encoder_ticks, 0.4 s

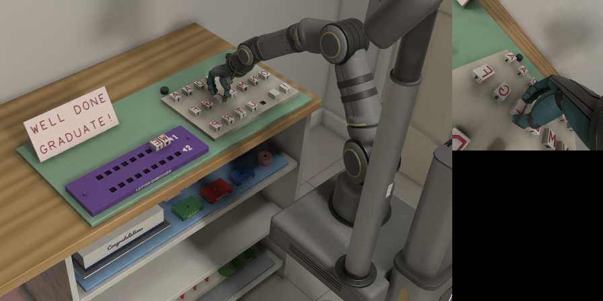R joints 16 29 14 99 -9 16 0, 586 -14 48, 0 0 -100, 100 3 0, 33, tips 13 16 105, 18 62 106, 3 62 105. Torso joints 523. Base. Camera -519 987 1146, 55 -51 -66, -66 -75 3
2228,2382,2211,3171,1946,2231,2053,33,13,16,105,18,62,106,3,62,105,523,0,0,2048

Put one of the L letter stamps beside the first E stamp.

2221,2393,2202,3176,1942,2214,2058,10,13,23,105,18,53,106,3,55,105,523,0,0,2048
